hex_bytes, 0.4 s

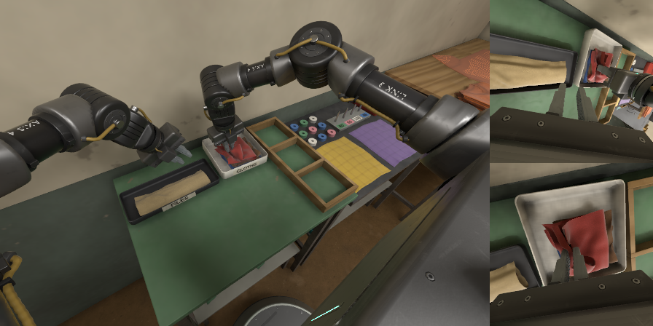R -31 549 578, 10 97 20, 83 -20 53, 8. L -159 473 450, 39 83 39, 72 -54 43, 21. Base. Camera 615, 3 74 67, 100 -5 0

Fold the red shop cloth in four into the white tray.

7F47D18157E57FD7FBD34800800800800800800CF2800800800
